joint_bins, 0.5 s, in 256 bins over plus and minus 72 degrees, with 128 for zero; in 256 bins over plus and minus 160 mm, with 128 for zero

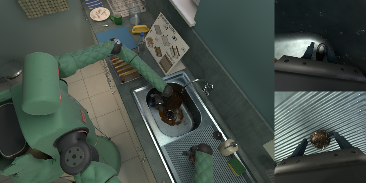R joints 97 73 -123 113 81 -65 62, 634 -485 897, 0 0 -100, 36 93 0, 91. L joints 68 23 -100 87 88 -92 40, 660 33 754, -42 21 -88, 44 90 0, 40. Torso joints 771. Base. Camera 215 -485 2140, 25 42 -87, 86 -50 0

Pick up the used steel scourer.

128 128 128 128 128 128 128 55 128 128 128 128 128 128 128 0 128 128 128 128
